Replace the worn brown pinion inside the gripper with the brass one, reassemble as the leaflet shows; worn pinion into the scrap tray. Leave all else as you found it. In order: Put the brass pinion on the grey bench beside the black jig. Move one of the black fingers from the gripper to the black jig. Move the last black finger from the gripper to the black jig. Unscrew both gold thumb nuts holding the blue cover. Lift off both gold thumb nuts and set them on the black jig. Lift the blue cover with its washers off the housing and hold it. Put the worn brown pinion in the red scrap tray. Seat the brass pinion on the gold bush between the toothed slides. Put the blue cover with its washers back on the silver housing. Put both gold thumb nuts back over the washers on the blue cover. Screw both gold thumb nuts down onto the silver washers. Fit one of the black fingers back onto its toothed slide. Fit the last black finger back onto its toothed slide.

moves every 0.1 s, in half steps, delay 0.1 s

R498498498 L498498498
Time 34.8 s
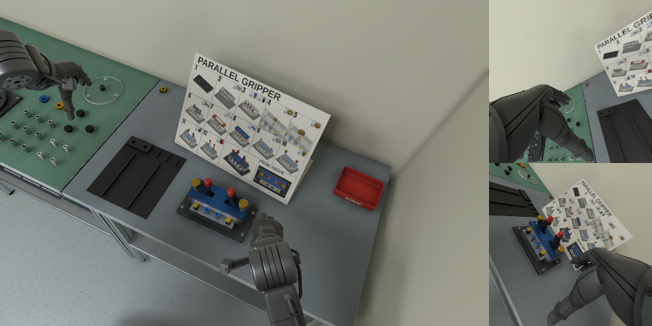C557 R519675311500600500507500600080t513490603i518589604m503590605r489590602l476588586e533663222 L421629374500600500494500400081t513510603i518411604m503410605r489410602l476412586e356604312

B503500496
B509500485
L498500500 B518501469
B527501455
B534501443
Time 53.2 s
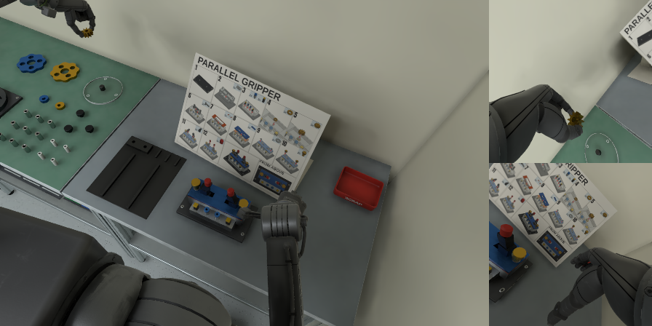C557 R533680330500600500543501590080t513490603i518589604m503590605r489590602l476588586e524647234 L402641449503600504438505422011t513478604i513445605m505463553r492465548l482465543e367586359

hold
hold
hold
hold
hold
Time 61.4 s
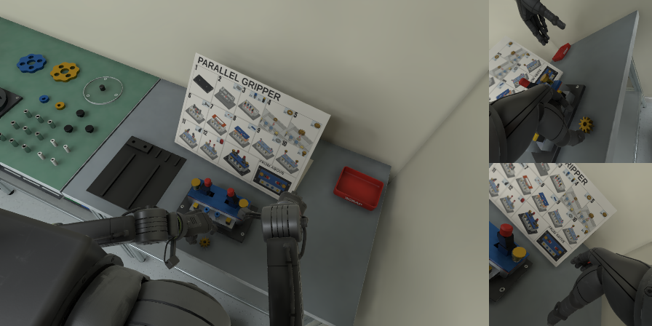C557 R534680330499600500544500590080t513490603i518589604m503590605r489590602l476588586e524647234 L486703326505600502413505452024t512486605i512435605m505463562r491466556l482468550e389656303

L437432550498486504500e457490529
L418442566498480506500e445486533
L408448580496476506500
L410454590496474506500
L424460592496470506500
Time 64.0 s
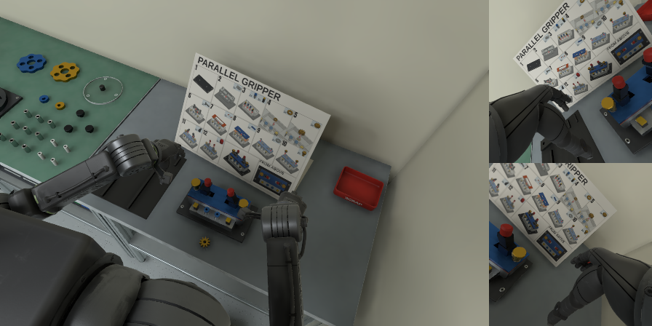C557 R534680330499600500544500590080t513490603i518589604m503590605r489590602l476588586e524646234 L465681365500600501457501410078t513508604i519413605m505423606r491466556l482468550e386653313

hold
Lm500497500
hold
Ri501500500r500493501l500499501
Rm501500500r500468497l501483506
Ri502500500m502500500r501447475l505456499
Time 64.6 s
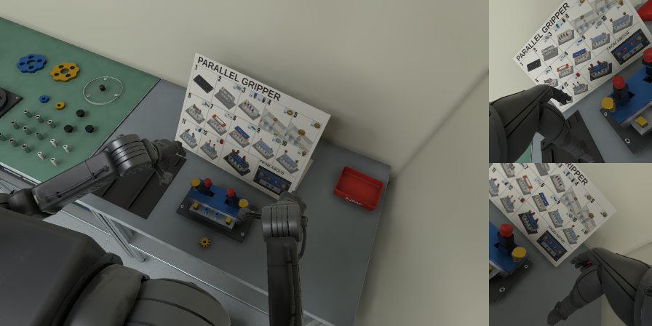C557 R534680330499600500544500590080t513490603i518589604m503590605r489585603l476587586e524646234 L465681365500600501457501410081t513511603i519411604m505410605r491466556l482468550e386653313

Rr502455458l506448476
Rr501478462l504466460
Rl501489469
Rl500501486
Rr501500498l500500496
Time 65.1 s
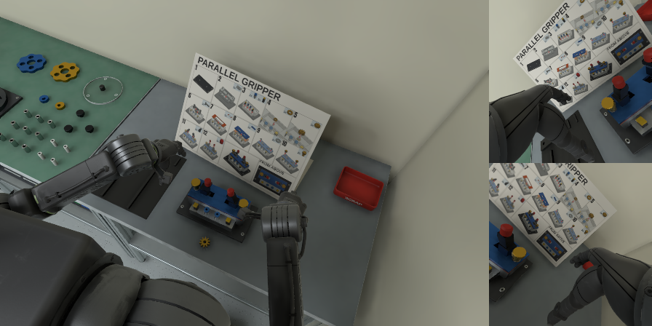C557 R534680330499600500544500590080t513489603i520589604m505590605r491533560l482533554e524646234 L465681365500600501457501410081t513510603i519411604m505410605r491466556l482468550e386653313

Rr501500498l500500497
Rt500501500i500497501m500499500r500500496 Lt499496501i500502501m500501500
R498504502t500506501i500491501m500493500 L504500498t499489501i500509501m500507500
R498510506t500511501i500486501m500488500 L514500498t500484501i500514501m500512500
R498516510t500515501i500488500m500488500 L534504493t500487500m500512500
R498518512500498498500t500513500i500490500m500488500 L554510485t500488500i501509500m500512500
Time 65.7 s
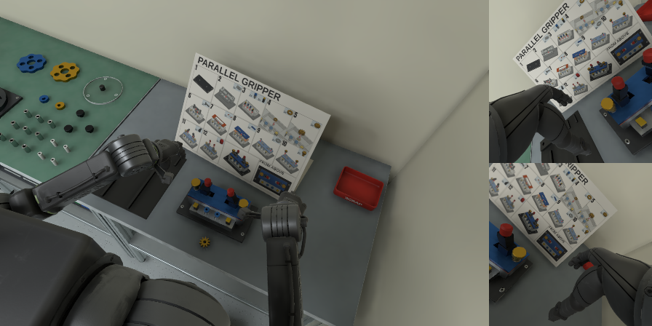C557 R534680330499600500544501590073t513495604i520579606m505583605r491533555l482533550e523647234 L465681365500600501457501410069t513500605i519421606m505417605r491466556l482468550e387653313

R498516510t500512500i500490500m500488500 L571516478t500494500i501510500m500512500
Rt500506500i500496500m500493500 L579520472500500500500t500495500i500500499m500501500e566494498
Rt500505500i500496500m500495500 L569518474t500490499i500502499m500502499r500500499l501500499
Rt500507499i500497499 L553512479t500498500i500503500m500504500r501500500l501500500
Rt500499500i500499500m500499500 L530506487t500497500i500504500m500504500
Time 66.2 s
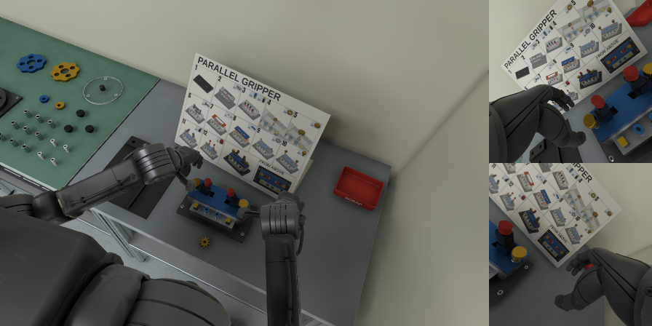C557 R534683332500600500543500590044t513511605i520568606m505568605r491533555l482533550e523647236 L478685361500600500457500410045t513487604i520430605m505429605r491467555l482468550e398652312

Rt500504500i500497500m500497500 L514502492t500503500i500501500m500500501
Rt500499500i500501500m500499500 Lt500502500i500501500m500502500
Lr499500500
Ri500501500
hold
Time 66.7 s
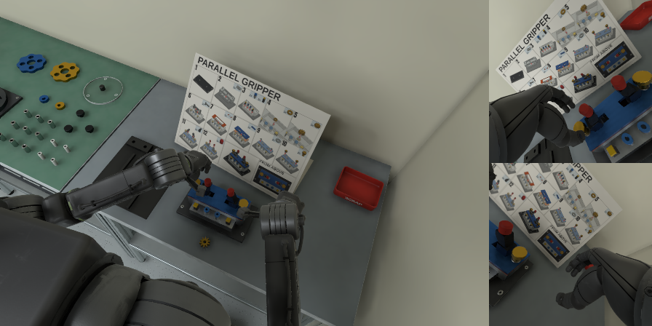C557 R534683332500600500543500590039t513514604i520566605m505566605r491533555l482533550e523647236 L482686360500600500457500410041t513487604i520434605m505434605r492467556l483468550e402652312

hold
hold
R496498498
R494498500
hold
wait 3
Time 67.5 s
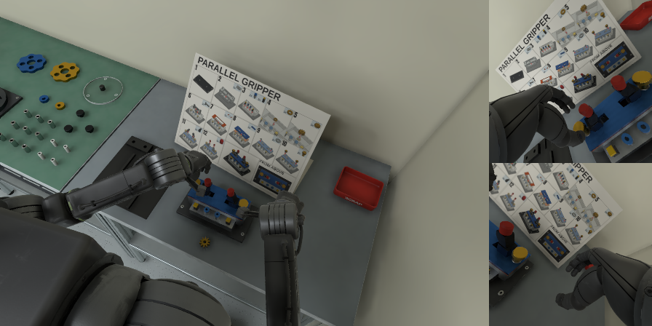C557 R533683332500600500543500590040t513513604i520566605m505566605r491533555l482533550e523647236 L483686360500600500457500410040t513487604i520434605m505434605r491467556l482468550e402652312

L500506496t500496500i500504500m500503500
L504514494i500502500m500502500
L512528490t500498500i500502500m500502500
L518538488t500497500i500502500m500502500e512498504
L516542488t501490499i499506500m500505499r500499498l500499499e510496510
L512540492t500498500i500501500m500501500r500499500l500499500e506494514
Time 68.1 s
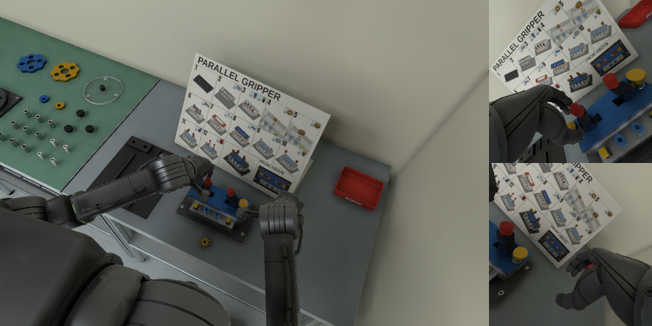C557 R533683332500600500543500590040t513513604i520566605m505566605r491533555l482533550e523648236 L485690358500600500457500410033t513483604i520438605m505438605r491467556l482468550e403652311

L504532496t500502500e502496510
L500526498t499503501i500503500m500502501r500500501l500500501
L498516498t500502500i500505500m500505500
L498508498i500505500m500505500
R498498498 L498504498i500505500m500505500
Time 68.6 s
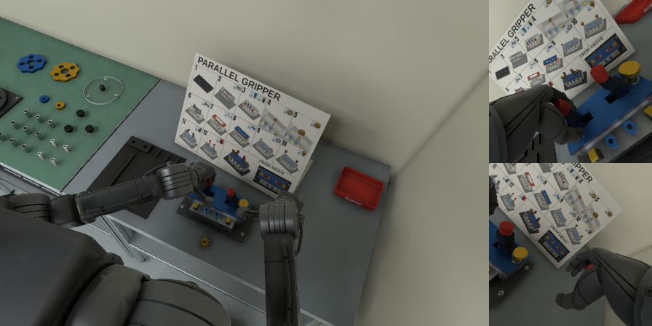C557 R533683332500600500543500590040t513513604i520566605m505566605r491533555l482533550e523648236 L486696358500600500457500410027t513482604i520443605m505442605r491466556l482467550e403651313

Li500505500m500505500
Li500505500m500505500
Li500505500m500505500
Li500501500m500505500
Lt500499500i500501499m500501499
Lt500493499i499504498m500503498r500500499l500500499
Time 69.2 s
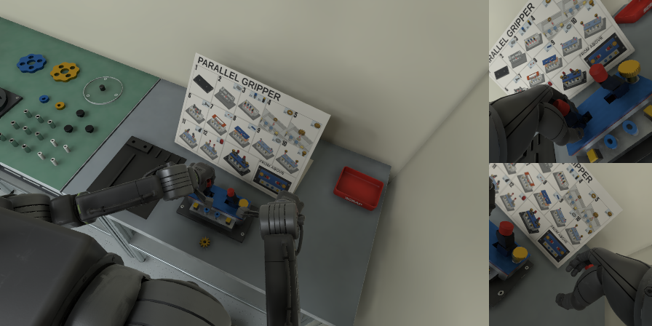C557 R534683332500600500543500590040t513513604i520566605m505566605r491533555l482533550e523648236 L486697358500600500457500410021t513482604i520449606m505449606r491466556l482467550e403651313

Lt501487498i499507498m500506497r500500497l500500498
Lt501482496i499509497m500509496l501500498
Lt501484496l501500498
Lt501483496i498511497m499510496r500500498l501500498
Lt501483495r500500498
Lr500500498l500500498
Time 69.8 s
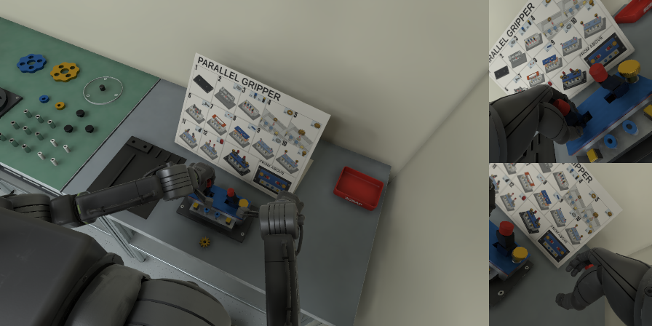C557 R533683332500600500543500590040t513513604i520566605m505566605r491533555l482533550e523648236 L486697358500600500457500410017t513480604i520450606m506450605r492466552l482467547e403651313

Lr500500498l500500498
hold
Lt502483495r500500498l500499498
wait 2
L498490500r500499499l500499499
L498478500
L498458502
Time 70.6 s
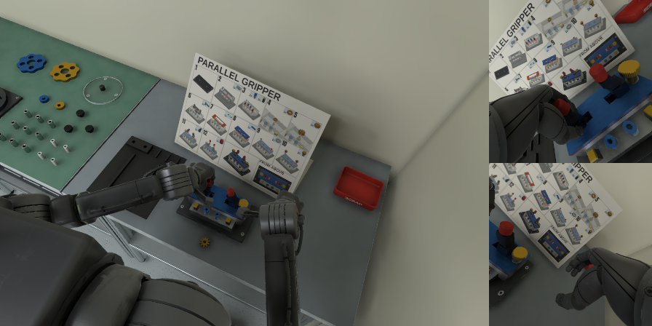C557 R533683332500600500543500590040t513513604i520566605m505566605r491533555l482533550e523648236 L486696358500600500457500410017t513479604i520450606m505450605r492466548l482466544e403651313

L490444502
L462444501r500499499
L430458500
L394478501
R494498500 L374500503e388510495
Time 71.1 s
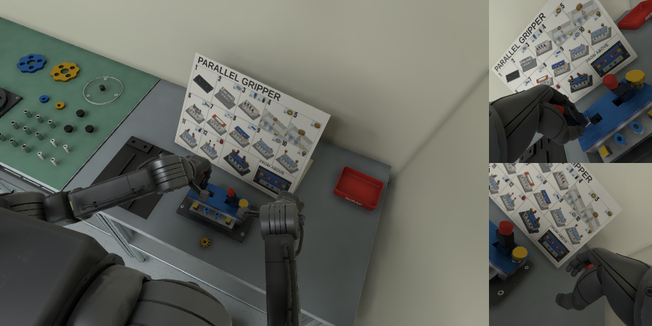C557 R534683332500600500543500590040t513513604i520566605m505566605r491533555l482533550e523648236 L483688358500600501457501410017t514480604i520451606m505451605r492465547l482465543e400652314

R484498506 L388540501498500500500
R472500515 L416580500
R445504531 L452608499t499482495m499508496
R421508546 L476616499500500502500
R403510558 L490598498
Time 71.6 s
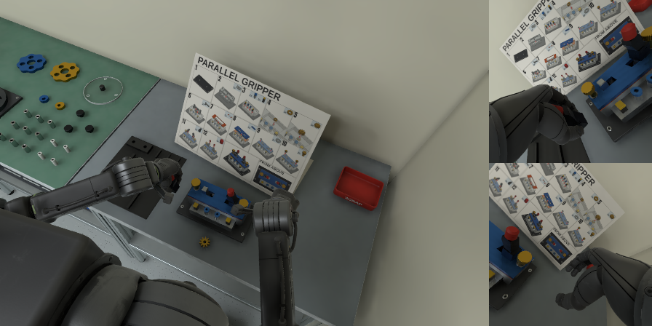C557 R530683334500600500543500590040t513513604i520566605m505566605r491533555l482533550e521649238 L464696359500600500457500410017t514480604i520451606m505451605r492464547l482465543e382654311

R394508561502500500500 L494574498
R409506552 L496552496
R431504536 L498536496t500486497i499507498m500506498
R459500521 L498522498t500495499i500502499m500502499
Lt500501500i500499500m500499500
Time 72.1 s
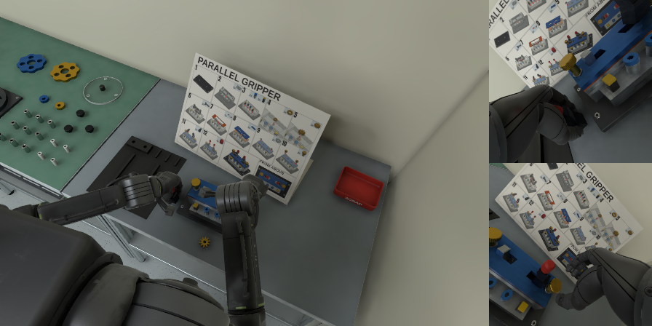C557 R512685345500600500543500590040t513513604i520566605m505566605r491533555l482533550e510655250 L462712359500600500457500410017t513480604i520451606m504450605r492464547l482465543e384655308

L500504498t500501500m500499500
Lt500501500i500498500m500498500
R498500498 Lt500502500i500497500m500498500
Lt500505500i500493500m500493500r500500501l500501501
Lt500509500i500486500m500487500r500502503l500500502
